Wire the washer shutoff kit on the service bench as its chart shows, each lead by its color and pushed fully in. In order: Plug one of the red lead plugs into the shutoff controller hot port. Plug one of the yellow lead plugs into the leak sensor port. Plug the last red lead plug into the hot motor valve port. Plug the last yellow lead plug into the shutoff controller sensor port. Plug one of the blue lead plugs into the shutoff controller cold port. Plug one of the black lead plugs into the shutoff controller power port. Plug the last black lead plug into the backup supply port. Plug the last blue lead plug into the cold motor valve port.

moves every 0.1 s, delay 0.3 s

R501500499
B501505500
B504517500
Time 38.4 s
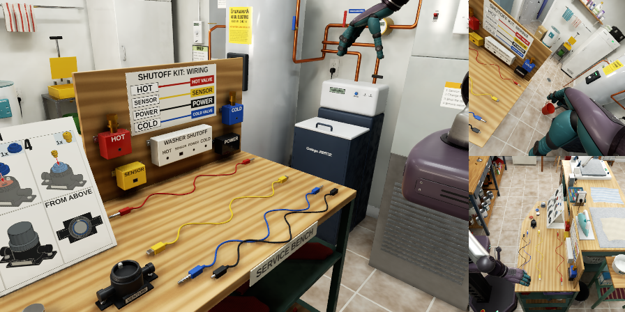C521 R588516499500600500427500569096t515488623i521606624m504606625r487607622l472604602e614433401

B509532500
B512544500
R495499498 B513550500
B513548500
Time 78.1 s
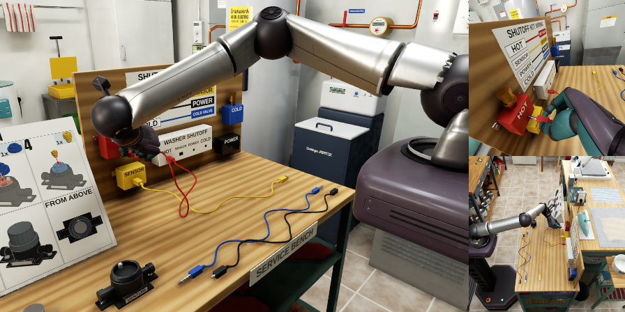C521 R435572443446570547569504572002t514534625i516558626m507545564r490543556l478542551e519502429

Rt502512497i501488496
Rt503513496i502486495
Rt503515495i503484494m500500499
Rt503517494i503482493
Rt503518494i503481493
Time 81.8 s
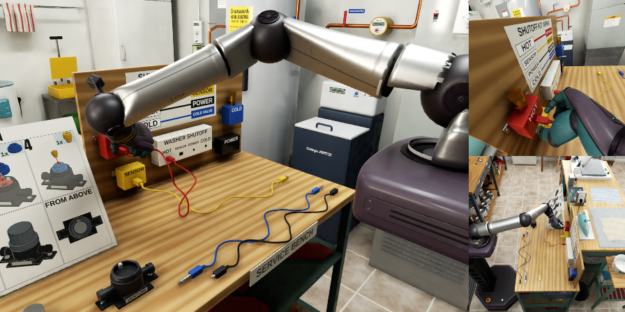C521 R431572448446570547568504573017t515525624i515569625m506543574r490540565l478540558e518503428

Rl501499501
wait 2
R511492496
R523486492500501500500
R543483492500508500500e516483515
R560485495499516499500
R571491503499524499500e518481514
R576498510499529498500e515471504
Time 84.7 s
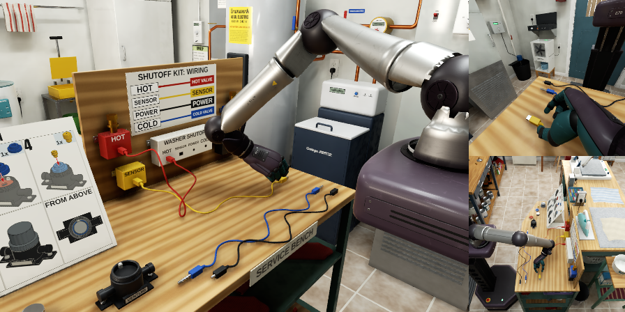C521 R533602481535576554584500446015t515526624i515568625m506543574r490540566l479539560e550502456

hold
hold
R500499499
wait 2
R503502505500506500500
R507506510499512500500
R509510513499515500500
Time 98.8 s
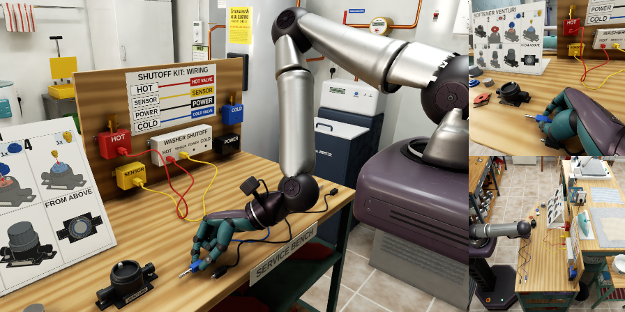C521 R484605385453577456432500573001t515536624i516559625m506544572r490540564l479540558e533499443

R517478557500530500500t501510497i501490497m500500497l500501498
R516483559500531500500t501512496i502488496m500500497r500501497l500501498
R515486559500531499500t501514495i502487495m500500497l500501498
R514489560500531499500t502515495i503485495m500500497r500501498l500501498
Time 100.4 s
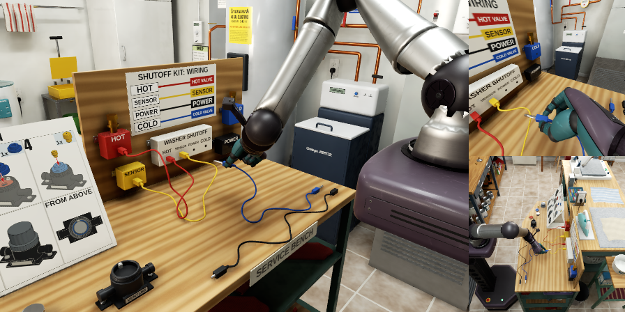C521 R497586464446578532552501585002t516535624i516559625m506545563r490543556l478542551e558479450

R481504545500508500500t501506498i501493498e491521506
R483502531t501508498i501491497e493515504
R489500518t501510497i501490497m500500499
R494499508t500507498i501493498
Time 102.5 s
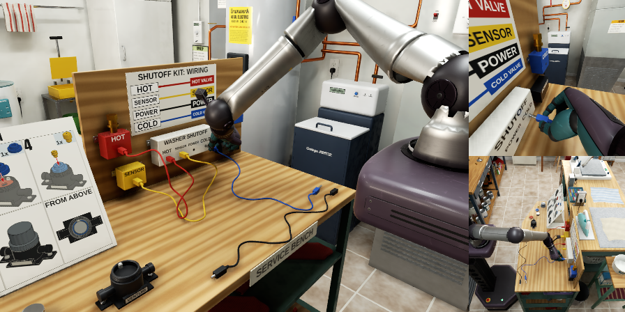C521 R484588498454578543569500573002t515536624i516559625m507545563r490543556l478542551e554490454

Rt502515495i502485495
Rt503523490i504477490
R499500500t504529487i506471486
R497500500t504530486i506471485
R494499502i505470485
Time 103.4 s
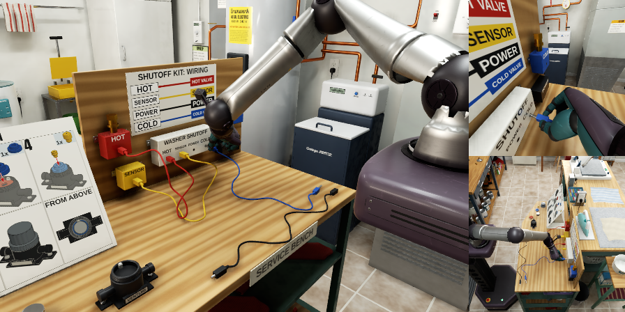C521 R484588498454578543569500573000t515537624i516558625m507545562r490543556l478542551e554490454

R487498507
R486499509
R487499507
R490499504
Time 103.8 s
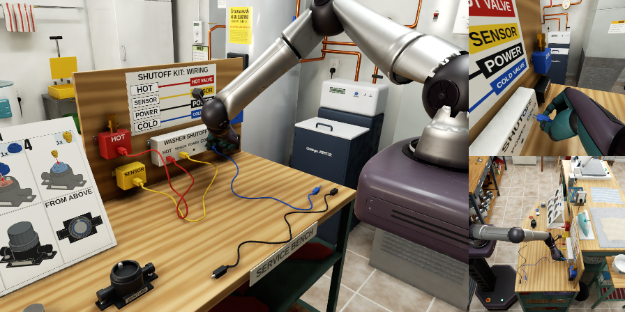C521 R482588499455578543569500572000t514538623i516559625m507545562r490543556l478542551e552491453

hold
hold
hold
hold
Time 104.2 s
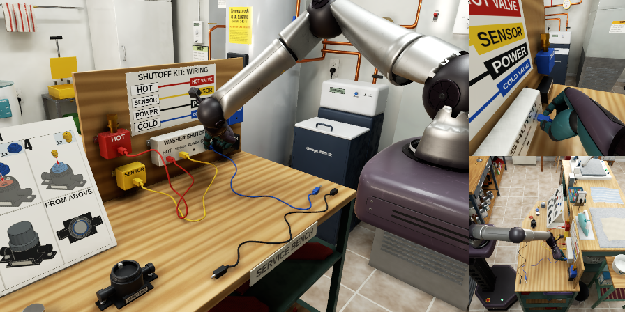C521 R480588501455578543569500572000t514538623i516560625m507545562r490543556l478542551e551492453

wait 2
R498499500
R503500499t504521491i504476489
R504500498t501507498i501491498
R503499498t499499500i499501500
Rt498497500i497503500
R502498498t499496499i499505499
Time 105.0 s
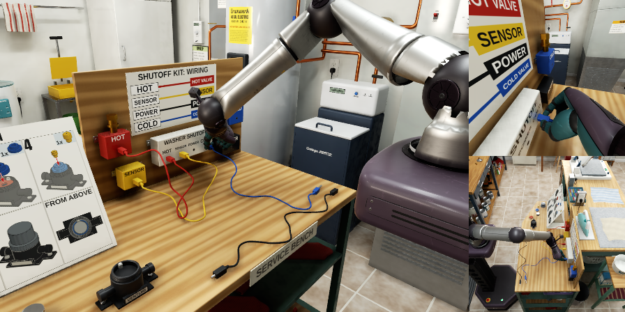C521 R480588501455578543569500572000t514538623i517560626m507545562r490543556l478542551e551492453

Rt500489500i499508499m500499505r500499502l500498504
R504496497t501491501m500499504r500498506l500499503
R509491491i500503500m500499508r500499504l501498506
R514485482500499500500t501498501m500500504l501500503
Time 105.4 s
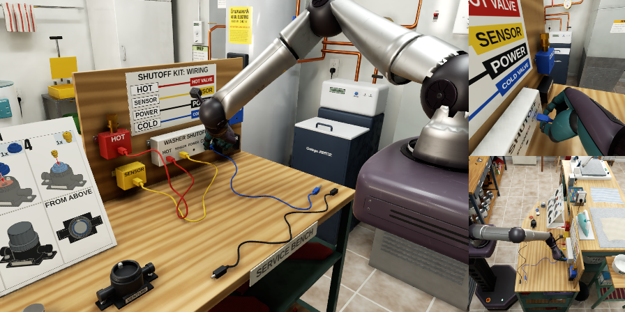C521 R480588501454578543568500573004t513535623i516563626m507545562r490543556l478542551e552491453

R521481466500494500500m500501504r500500502l500500503
R525480451500488500500i500499500m500500502l500500502e523467493
R527483439500481500500m500500502e527465492
R526487432500475500500m500500502r500500502e527467491
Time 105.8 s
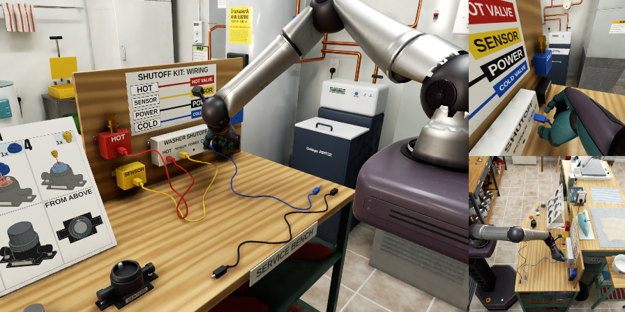C521 R483585497454578543568500573016t514526624i515569625m507544570r490541561l479540556e555486452

R524492429500471501500m500500502l500500501e524472491
R521495427500469501500r500500502e522478493
R519499426499467501500m499500501e519485496
R518501426500467500500r500499502l501499501e516491499
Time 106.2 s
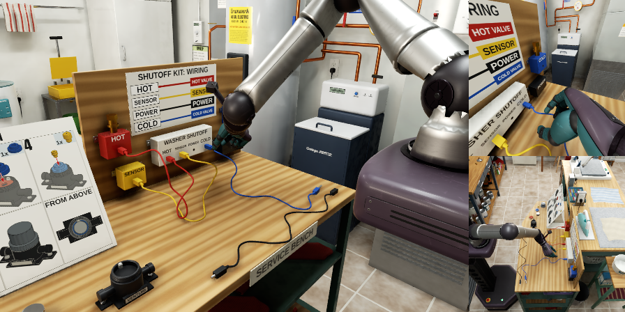C521 R490580480447578534554500584015t514526625i515569625m507544572r490541563l478540558e562477450

R516504425499466500500m500500501
R515507425500466500500
R513509425499465501500
R511511426499465501500
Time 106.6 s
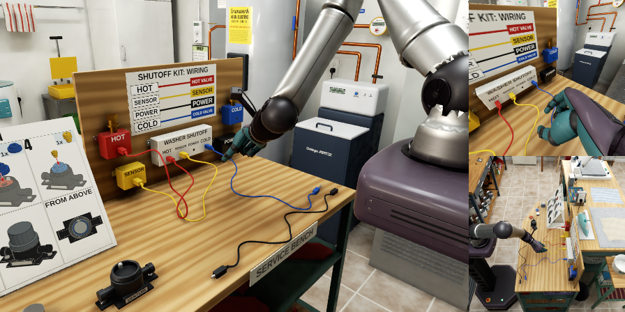C521 R496580456438577513520500598015t514526625i515568625m506544574r490541565l478539559e568471449

R510513426499465501500
R508516426499465501500
R507520427500466501500e482537516
R505523428500467501500
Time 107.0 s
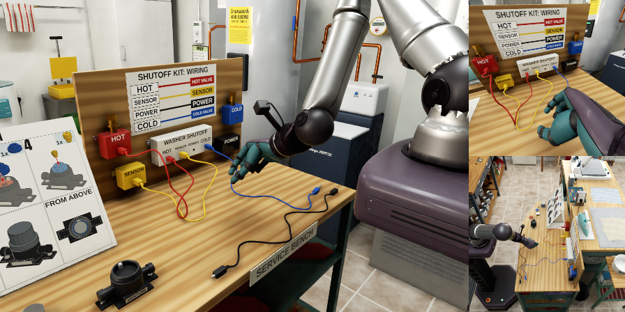C521 R500582430438577488481500598015t514526625i515568625m507544574r490540566l479539560e569473450

R502528432499470501500
R500531438499474501500
R498532452499482500500
R497529467
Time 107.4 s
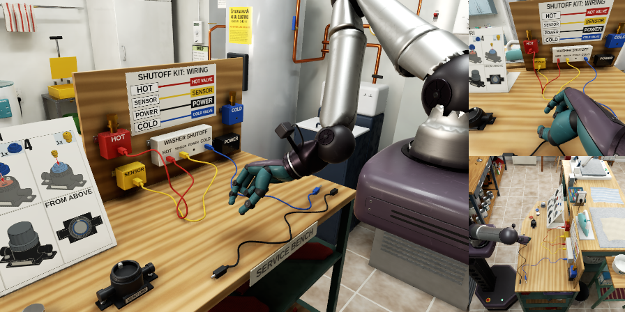C521 R503589405447577465445500584015t514526625i515568625m507544574r490540566l479539560e563484455

R497521481
R499513491
hold
R501502499
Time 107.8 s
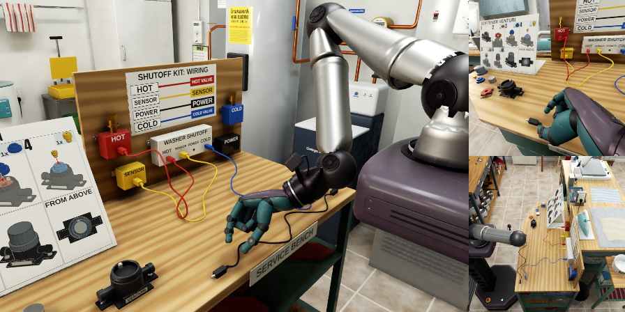C521 R502599387456576453427500569015t514526625i515568625m507544574r490540566l479539560e551500456

hold
hold
R494502499501499500500
R487505497501498500500
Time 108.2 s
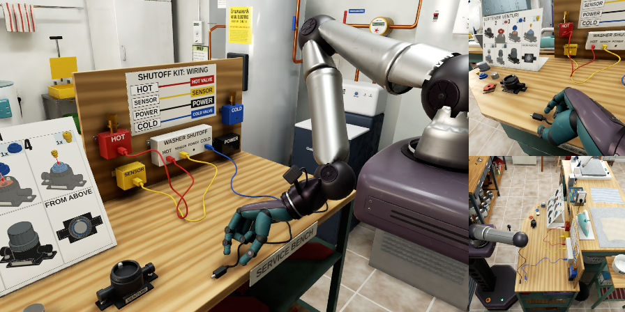C521 R502602385457576452427501568015t514526625i515568625m507544574r490540566l479539560e548504456

R484510497
R485513496500497501500
R490515498
R495515498t501506500i500496500
R498511500
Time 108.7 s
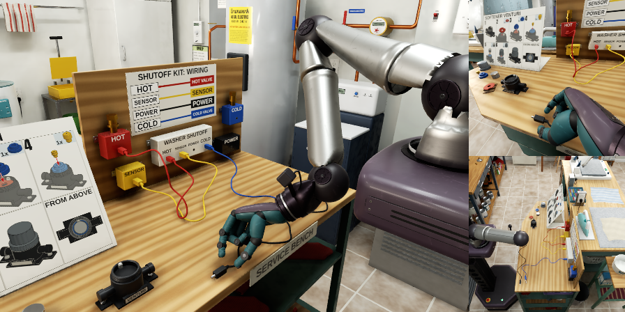C521 R498605384457577452426500567015t514526625i515568625m507544574r490540566l479539560e545506454

R500507500i500496500
Rt500505500i500496500
Rt500504500i500496500
Rt499505500i500496500
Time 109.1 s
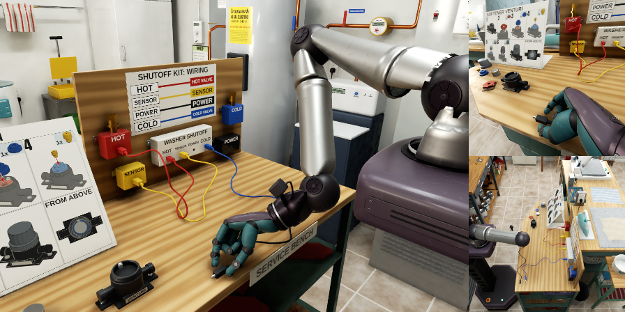C521 R496609384458576451424500565010t515530625i515566625m507544574r490540566l479539560e544509454

Rt499506499i501495500
Ri500495500
Ri500498499
R501493500t499510497i501492497m500500498r500500498l500501498
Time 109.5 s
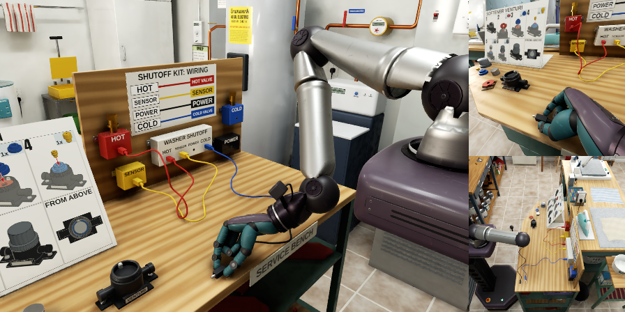C521 R496609384458576451424500565004t517534625i515561625m507544574r490540566l479539560e544510454

R502481501t500516494i502486494m500500497r500500497l500500497
R503464507500503500500l501500497
R504450517500508500500t501509497i501491497m500500497r500500497l501500497
R505445528500515500500t501507498i501493498m500500497r500500497
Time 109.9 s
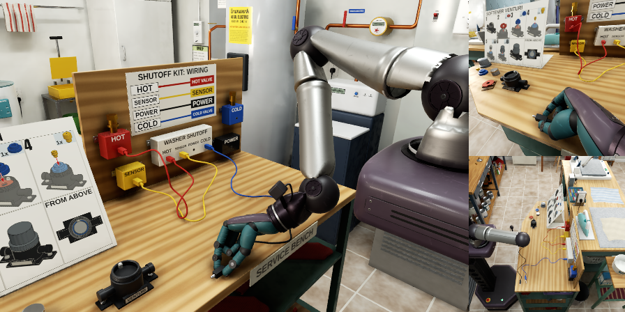C521 R496609384458576451424500565001t516536625i516560625m507544573r490540565l479539559e544508454

R505447539500522500500m500500497l500500498
R504456546500528500500t501509497i501491497m500500497r500500497l500500498
R503464551500531500500t501511497i502489497m500500497l500500498e526460492
R502472554500532500500t501512496i502488496m500500497r499500497l500501498e523469493
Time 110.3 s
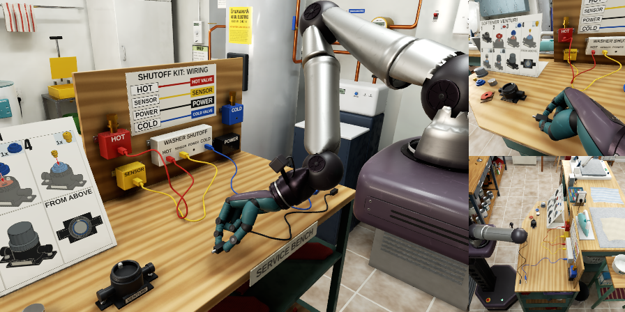C521 R496595389454576455430500571000t516536624i516560625m507544570r491540562l479539556e550494453

R501478556501533500500t501514495i502486495m500500497r499501498l500501498e517476493
R499483557501533500500t502516494i503485494m500500497e512481493
R498487557500533500500i503484494r500501499l500501499e508486494
R496490558500533500500t502516494m500501498r500501499l500501499e505491496
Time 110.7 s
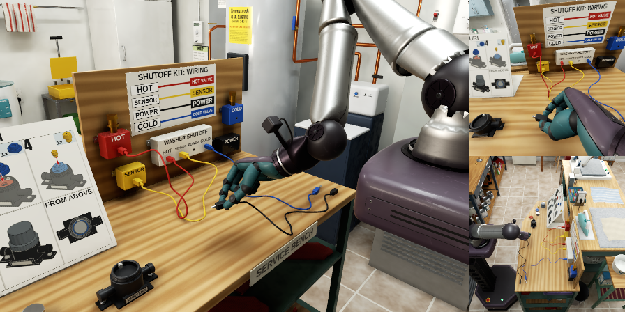C521 R496582406442577472457500590000t516537624i516560625m507544566r491540559l479540553e559479451

R495493559500533500500e501496498
R493496561500533499500t502513495i502487495r500501499l500501499e498501500
R492499562500533499500t502515495i502485495r500502499
R489502563500533500500t502516494i502484494
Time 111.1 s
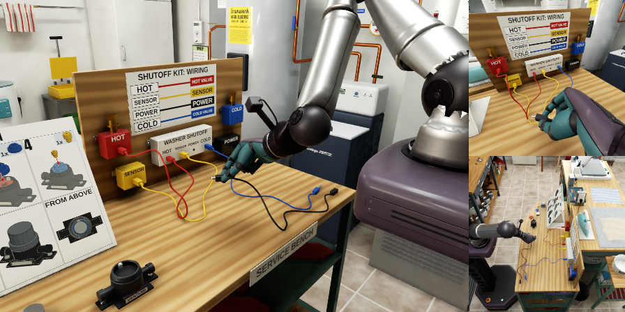C521 R495577428436577498497500600000t516537624i516559625m507545563r490541557l478541551e563474449

R487504565500533500500
R485507566500532500500
R482510566500530500500e481528507
R479515565500527500500e479534508
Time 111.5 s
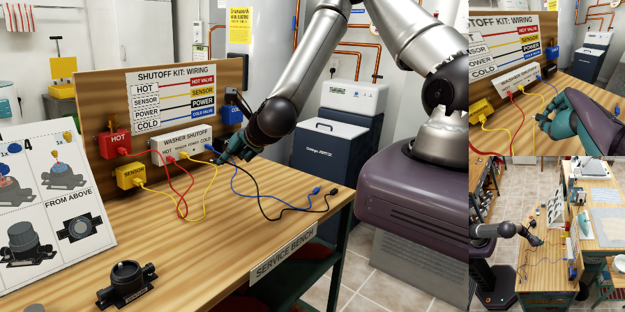C521 R492577450440577522535500594000t517537624i516559625m507545563r490543556l478542551e561476450

R475519563500522499500e477538508
R474519555500515500500
R475518543501508500500
R481514530
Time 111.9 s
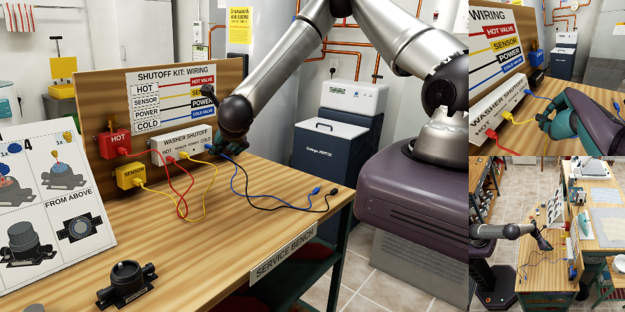C521 R486581470449577538561501579000t517537624i516559625m507545563r490543556l478542551e556483451

R488508517501501500500
R494503508
Rt501511497i502489496
Rt501506498i501493498
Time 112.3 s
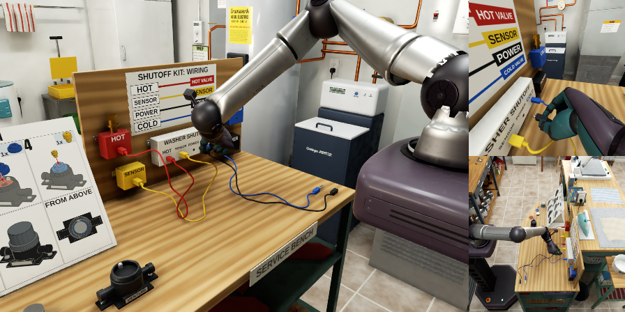C521 R478587486455577545571500570000t517537624i516559625m507545563r490543556l478542551e550493453

hold
hold
R498501502500497500500m500500501r500500501l501500501
R495502503500495500500
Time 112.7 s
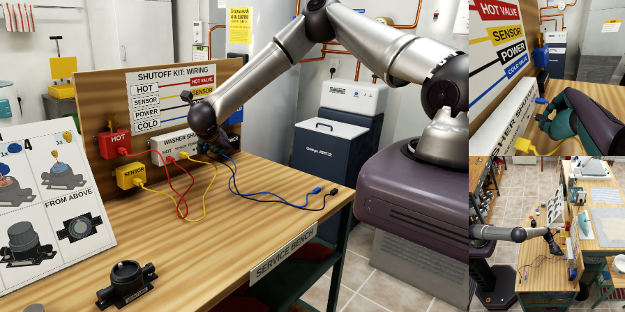C521 R476588488455577545571500570001t517536624i516559625m507545563r490543556l478542551e549495453

R493502505
R494501505
R495499504
hold
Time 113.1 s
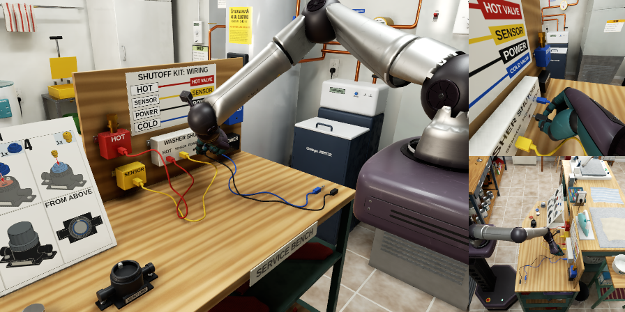C521 R475588489454577544569500572001t517536624i516560625m507545563r490543557l479542551e549495453

Rt501508498i501492497
Rt501510498i501490497
Rt502511497i502489496m500500499r499500499
R500499501t502513496i502487496l500500499
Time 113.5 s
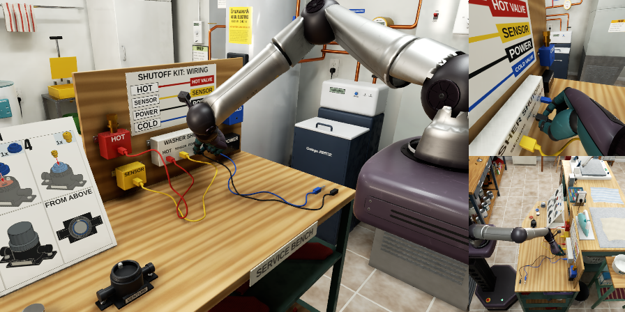C521 R474589490454577543568500573001t516536624i516560625m507545563r490543557l479542552e548496453

Rt502514495i502485495
Rt503516494i503483494
Rt503519493i504480492
Rt504526488i505473487
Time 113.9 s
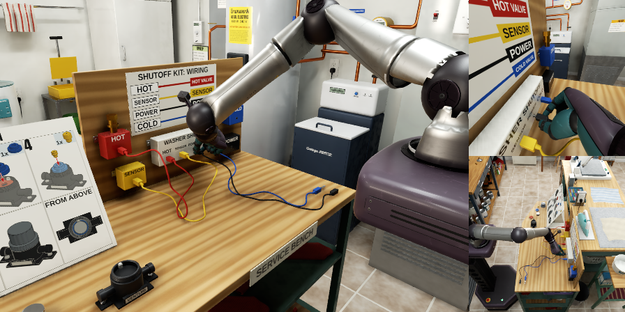C521 R474589490454577543568500573001t516537624i516560625m507545563r490543556l478542551e548496453

R500499501i505472487
R499499501t504527488i504471486
R498499501
R497499501
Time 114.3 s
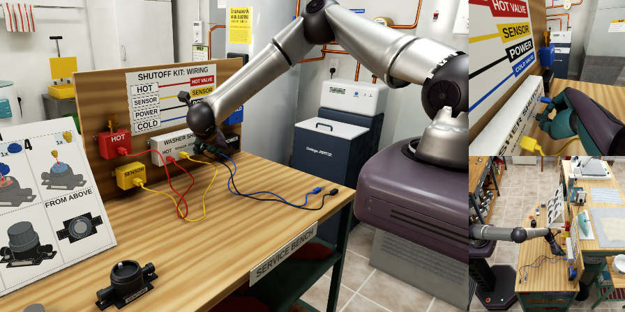C521 R474589490454577543568500573000t517538624i517560625m507545563r489543556l478542551e548496453

R495499502
R492499502
R491499503
R490499504500500501500
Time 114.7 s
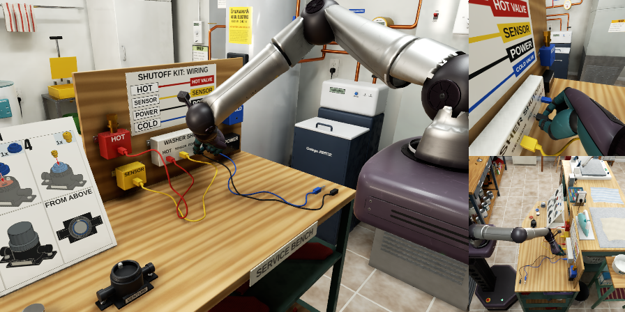C521 R473589490454577543568500573000t516538624i516559625m507545562r489543556l478542551e548496453

R489499506
Rt503528487i506472487
hold
hold
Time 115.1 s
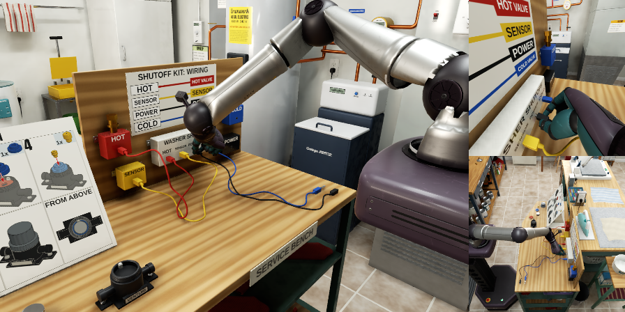C521 R472589490454578543569500573000t516538624i516560625m507545562r489543556l478542551e547497452

hold
hold
hold
hold
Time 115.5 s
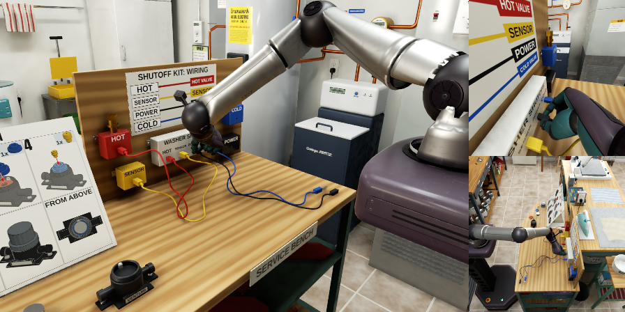C521 R471589492454577544569500572000t514539623i515561625m507545562r489543556l478542551e546497452

R499500500
R503500499
R504500499
Rt503520492i504477491
R502499499t500507498i501492498
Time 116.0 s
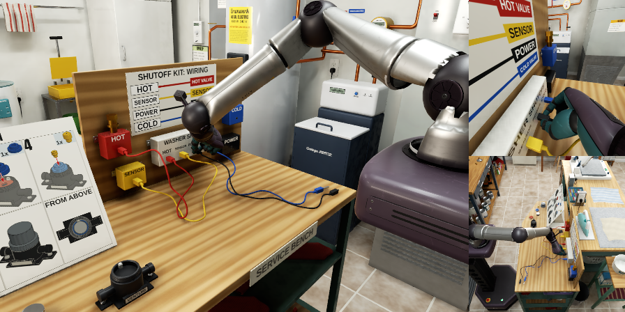C521 R471588492454577544569500572000t514539623i515561625m507545562r489543556l478542551e547497452

R502498499t499499500i500501500
R502498498t499497500i499503500
R504496497t500496500i500505500
R509488493t500488500i500508500m500499505r500500503l500498504
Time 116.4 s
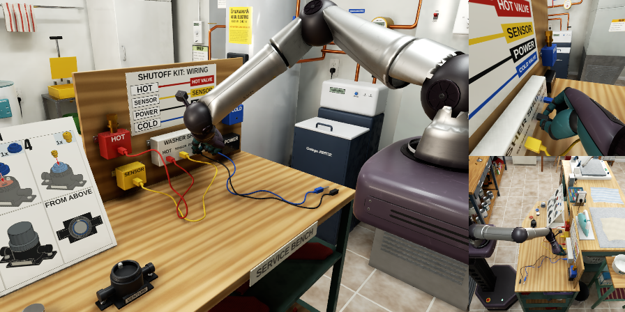C521 R472589491453577543568500573000t515538624i515561626m507545562r489543556l478542551e547496453

R517478488500501500500t501490500m500499504r500499504l500499503
R531468481500507500500i500502499m499499508r500498507l501498506e519473499
R545462474500514500500i500498499m499499507l500500503
R556464471500523500500i500498500m500500506r500500503l500500503
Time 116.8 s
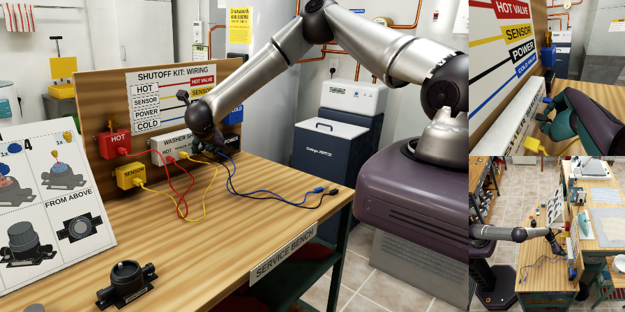C521 R473587491453577543568500573008t514533624i515567626m507545564r489543557l478541552e548495453

R561470471500530500500m500500502r500500502l500500502
R562479473501535500500m500500502r500500502
R561486475500537500500
R560493478500538499500r500500501l501500501
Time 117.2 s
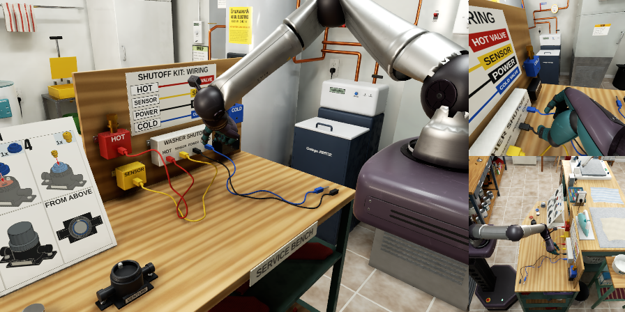C521 R488575482461577551580501560015t515526624i515569625m506543573r490541563l478540557e556483451

R559497480500538499500r500499501e503495499
R557502482500538499500e502495498
R557505483500539499500l500499501e501491495
R556510485500539500500e505496499
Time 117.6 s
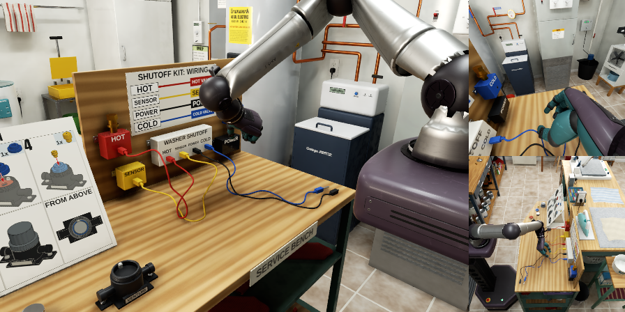C521 R506571476481577561596501529015t515526624i515569626m506543574r490541565l478540559e558480451

R556513486500539500500
R556517488500538500500
R556522490500538500500l501500500
R556528491500538500500
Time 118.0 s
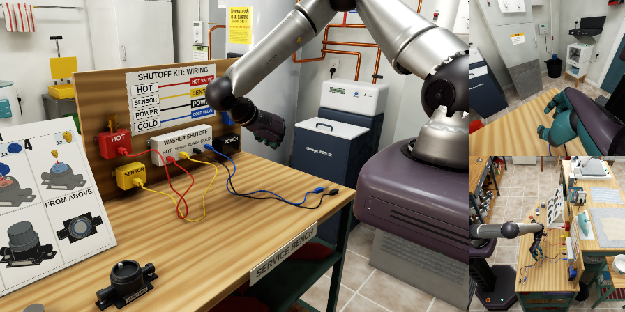C521 R526572470508577564599501486015t515526624i515568626m506543574r490540566l478539560e559478450

R556534493499537500500
R554543496499533500500
R549550498499528500500
R538550500500518500500e518536518
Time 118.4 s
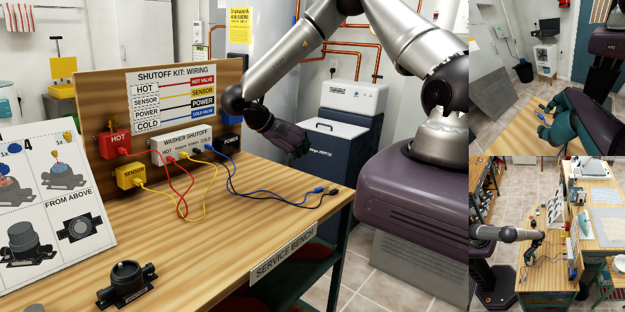C521 R545579467534576555584501446015t515526624i515568626m506543574r490540566l479539560e565481454

R525543501
R514529501500503500500
R507516501
hold
